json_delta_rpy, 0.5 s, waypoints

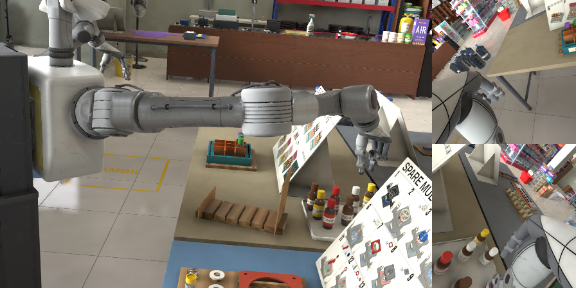R 711 -534 186, 0 -1 -100, 100 2 0, 17, tips 15 27 134, 16 74 136, 7 47 80, -11 43 71. L 453 499 247, 0 0 -100, -100 0 0, 104, tips 9 10 133, 25 -112 135, 7 -113 135, -11 -113 131. Base. Camera -430 -1271 655, 60 74 -32, 79 -61 7

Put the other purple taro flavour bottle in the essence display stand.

{"right": {"position": {"x": 17.7, "y": -60.7, "z": -56.9}, "rotation": {"roll": 0.5, "pitch": 0.0, "yaw": -0.5}, "grip": 0.17, "thumb": {"thumb_x": -0.2, "thumb_y": 0.0, "thumb_z": -0.1}, "index": {"index_x": -0.5, "index_y": -0.1, "index_z": -0.1}, "middle": {"middle_x": -0.1, "middle_y": 0.2, "middle_z": 0.1}, "ring": {"ring_x": 0.0, "ring_y": -0.1, "ring_z": -0.3}}, "left": {"position": {"x": 0.2, "y": 0.2, "z": 0.0}, "rotation": {"roll": 0.0, "pitch": 0.1, "yaw": 0.0}}, "base": {"forward": -0.1, "left": -0.4, "turn_left": 0.0}}
